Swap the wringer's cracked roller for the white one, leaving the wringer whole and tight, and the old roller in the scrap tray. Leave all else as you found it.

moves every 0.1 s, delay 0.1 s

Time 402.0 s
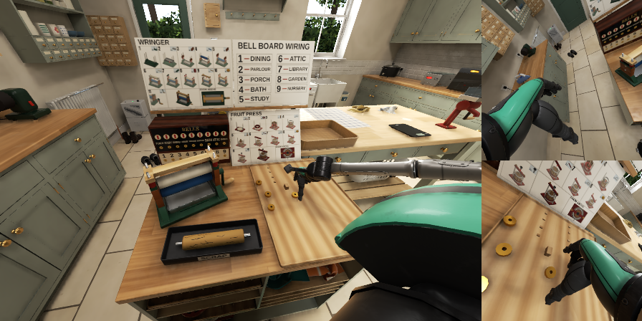C535 R565626376500600500509500600069t515489623i515602625m506544575r490541566l479539560e611535295 L377514277500600500549500413096t515512623i521394624m504394625r487393622l472396602e396496176 E471535

R500512499t500511501i500488500
R500513499t500511500i500490500
R500512499t500510500i500489500
R500512499t500511500i500495500
R500512500t500510500i500496500
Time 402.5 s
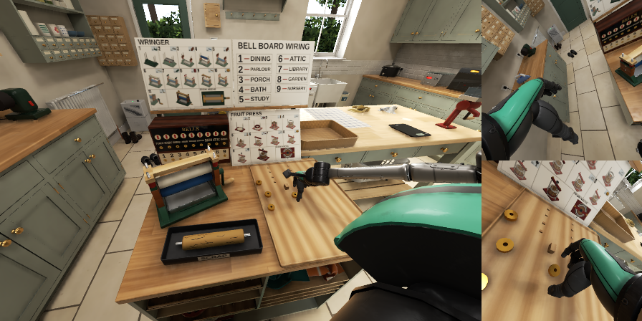C535 R565633376500600500509500600042t516506625i515583626m506544575r490541566l479539560e610538297 L377514277500600500549500413096t515512623i521394624m504394625r487393622l472396602e396496176 E471535

R500512500t499500500i500498500
R500507500t500505499i500490499m500500498r500500499l500500499
R500502500t500501500i500498500m501500500r500500501l500501500
Rt500503500m501500500l500501500
Rt500501500m500500501r500500501l500500501
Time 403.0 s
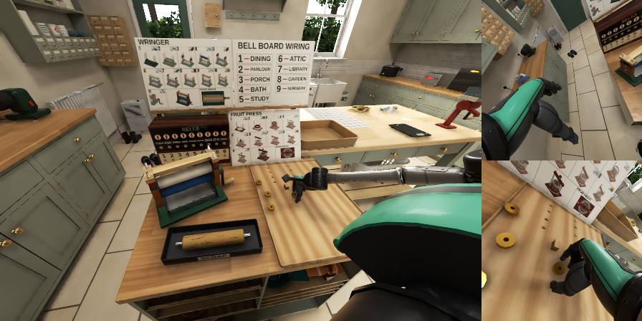C535 R565637376500600500509500600031t515513624i515576625m506544573r490540565l479539559e609539298 L377514277500600500549500413096t515512623i521394624m504394625r487393622l472396602e396496176 E471535

Ri500497500
Rt500505500i500495500
Rt500505500
Rt500505500i500495500
Rt500504500i500495500
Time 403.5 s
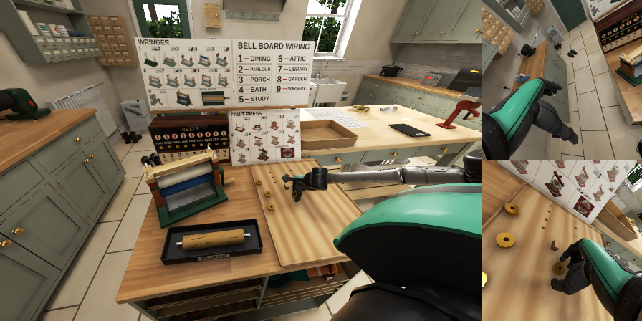C535 R565637376500600500509500600025t515519625i515574626m506544574r490540566l479539560e609539298 L377514277500600500549500413096t515512623i521394624m504394625r487393622l472396602e396496176 E471535

Rt500504500i500495500
Rt500504500i500495500
Rt500505500i500495500
Rt500505500i500495500
Rt500505500i500494500
